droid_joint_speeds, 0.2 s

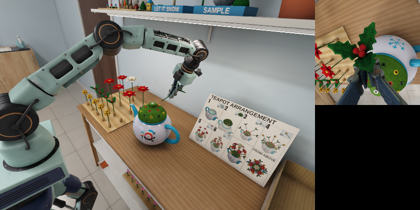R joints -6 56 -38 54 53 91 -25, 655 0 278, -5 42 -91, -5 -91 -42, 3. Torso joints 387. Base. Camera 136 -513 666, 54 65 -53, 78 -62 4

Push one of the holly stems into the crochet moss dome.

[0.10, 0.20, -0.07, -0.14, -0.03, -0.14, 0.30, 1.00, 0.000, 0.000, 0.000, 0.00]
